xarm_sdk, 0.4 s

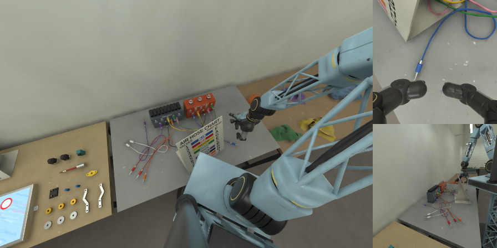R 436 58 123, -4 6 -100, 93 38 -1, 22, tips 0 -24 158, 30 124 157, 0 22 160, -30 125 157. Camera -2 229 866, 42 19 -89, 40 -92 0
arm.set_servo_cartesian([436.1, 58.0, 123.2, -179.4, -4.0, 112.2])
arm.set_gripper_position(126)
arm.move_thumb(0.0, -24.2, 157.7)
arm.move_index(30.3, 124.4, 156.9)
arm.move_middle(0.0, 21.6, 160.0)
arm.move_ring(-30.3, 124.8, 156.8)

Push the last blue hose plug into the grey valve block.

arm.set_servo_cartesian([400.3, 39.3, 60.8, -176.8, -2.2, 85.1])
arm.set_gripper_position(128)
arm.move_thumb(0.0, -24.0, 158.6)
arm.move_middle(0.0, 22.0, 160.2)
arm.move_ring(-30.3, 124.9, 156.5)
